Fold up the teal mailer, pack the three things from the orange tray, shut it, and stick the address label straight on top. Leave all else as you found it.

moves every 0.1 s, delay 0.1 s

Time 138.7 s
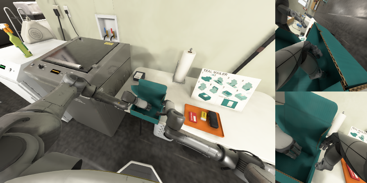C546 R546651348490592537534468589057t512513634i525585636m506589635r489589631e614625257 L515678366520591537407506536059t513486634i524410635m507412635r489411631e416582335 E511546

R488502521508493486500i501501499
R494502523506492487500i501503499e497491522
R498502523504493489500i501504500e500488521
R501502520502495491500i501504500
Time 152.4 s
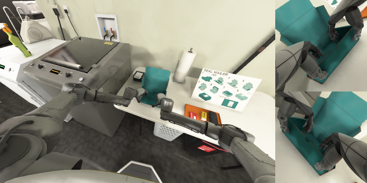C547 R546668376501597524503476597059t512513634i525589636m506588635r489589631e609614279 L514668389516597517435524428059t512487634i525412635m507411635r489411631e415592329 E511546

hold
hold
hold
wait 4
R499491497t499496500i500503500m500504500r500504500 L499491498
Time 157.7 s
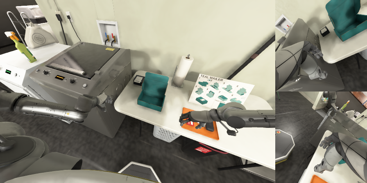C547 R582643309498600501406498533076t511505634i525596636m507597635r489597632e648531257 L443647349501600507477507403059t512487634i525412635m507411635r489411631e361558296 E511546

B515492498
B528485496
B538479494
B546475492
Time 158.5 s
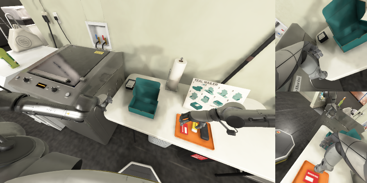C547 R581643309498600501406497533076t511505634i525596636m507597635r489597632e650531258 L443647349501600507476507403059t512487634i525412635m507411635r489411631e363558298 E511546

B536481494
B525487496
B513493498
hold
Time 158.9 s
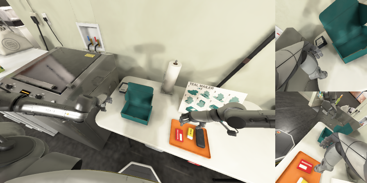C547 R581644308497600501406497533076t511505634i525596636m507597635r489597632e647531255 L443647348501600506477506403059t512487634i525412635m507411635r489411631e360558294 E511546

hold
hold
hold
hold
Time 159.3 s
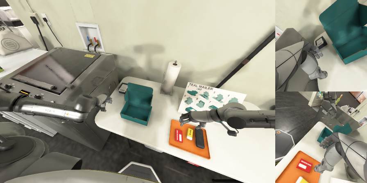C546 R582643309498600501406498533076t511505634i525596636m507597635r489597632e649531257 L443647349502600507477507403059t512487634i525412635m507411635r489411631e362558297 E511546

hold
hold
hold
hold
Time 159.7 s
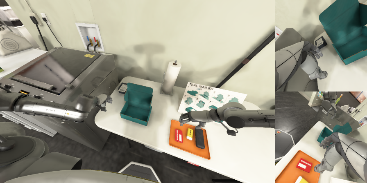C547 R582643309498600501406497533076t511505634i525596636m507597635r489597632e648531256 L443647349501600507477507403059t512487634i525412635m507411635r489411631e361558296 E511546

hold
E496503
E476518
E447539
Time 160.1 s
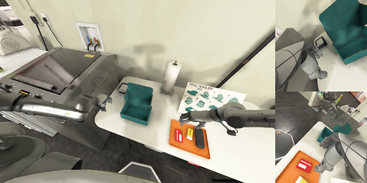C547 R581643310498600501406498533076t511505634i525596636m507597635r489597632e648531257 L443647349501600507477507403059t512487634i525412635m507411635r489411631e361558296 E511546

E421558
E412565
E427554
hold
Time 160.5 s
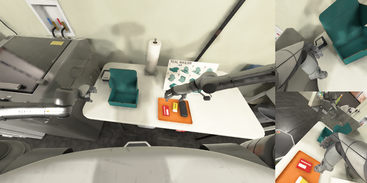C560 R553638333498600500400498503076t511505634i525596636m507597635r489597632e632526303 L409642329499600507507507401059t512487634i525412635m507411635r489411631e347553253 E493559

hold
hold
hold
hold
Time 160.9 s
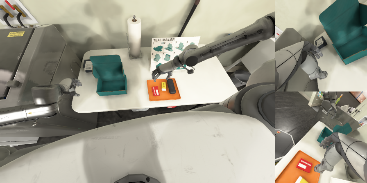C564 R541637340498600500400498492076t511505634i525596636m507597635r489597632e624525318 L399640320499600507518507402059t512487634i525412635m507411635r489411631e345552238 E487564

hold
hold
R500508498e498510504
R500519499500499500500e499519506
R500535499500498500500e497532510
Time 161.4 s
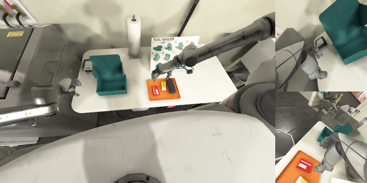C564 R541639340498600500400498492076t511505634i525596636m507597635r489597632e624526319 L399640320499600507518507402059t512487634i525412635m507411635r489411631e345552238 E487564

R500546500500497500500e494539513
R500553499500497500500e487541517
R500552499501497501500
R500540499501497501500
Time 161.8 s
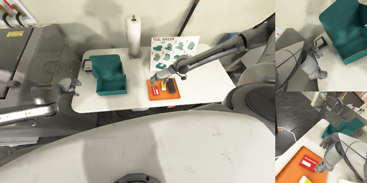C564 R541661340498600499401497487076t511505634i525596636m507597635r489597632e619544326 L399640320499600507518507402059t512487634i525412635m507411635r489411631e345551237 E487564

R501526499
R501512499
hold
hold
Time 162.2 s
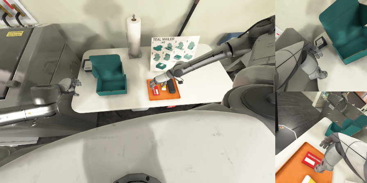C564 R541668340497600499401497486076t511505634i525596636m507597635r489597632e618550327 L399640320499600507518507402059t512487634i525412635m507411635r489411631e345551237 E487564

hold
R500506498t500501500m500498500r500499500
R501514497500501500500t500502500m500499500r500498500e496513502
R501524496500503500500t500511500i499495500m500497500e501526496
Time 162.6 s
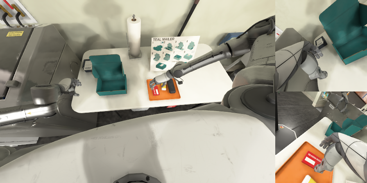C564 R541670340497600499401497486075t511505634i525596636m506596635r489597632e618550327 L399640320499600507518507402059t512487634i525412635m507411635r489411631e345551237 E487564

R502530496t500502500i500499500m500499500e505533491
R502531496501502500500t500506500i500497500m500497500
R502526498501501500500t499496499i500501499m500501500e496527497
R501519499m500501500e496520498
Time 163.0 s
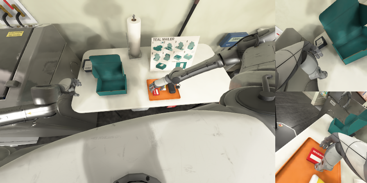C564 R542683339497600499401497489066t512511634i525593636m506594635r489595632e618564325 L399640320499600507518507402059t512487634i525412635m507411635r489411631e345552237 E487564

R500513499t499496500m500501500e498516497
R500507499i500501500
hold
hold
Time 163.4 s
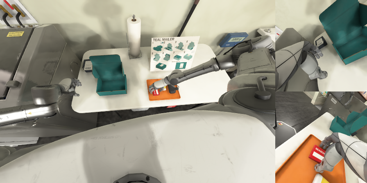C564 R542687339498600500401498489071t512508634i525595635m506595635r489595632e618568324 L399641320499600507518507402059t512487634i525412635m507411635r489411631e346552238 E487564

hold
Rt500501500i500497500m500498500r500499500
Rt501504500i500494500m500495500r500495500
Rt501504500i500494500m500495500
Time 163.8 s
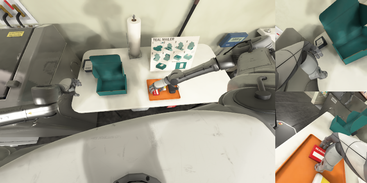C564 R542687339498600500401498489067t512510634i525592635m506593635r489594632e618568324 L399641320499600507518507402059t512487634i525412635m507411635r489411631e346552238 E487564

Rt501505500i500494500m500495500r500495500
Ri500495500m500495500r500495500
Rt501505500i500495500m500495500r500495500
Rt501505500i500495500m500495500r500495500
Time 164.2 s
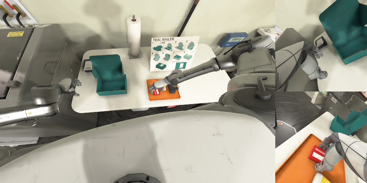C564 R542687339499600500401499489059t512511634i525585635m506586635r489587632e618568324 L399641320499600507518507402059t512487634i525412635m507411635r489411631e345552238 E487564

Ri500495500m500495500r500495500
Rt501506500i500496500m500495500r500495500
Rt500504500i500499500m500499500r500494500
Rt501513499i500496499m500498499r500498499
Rt502521498i499492499m500497499r500498499
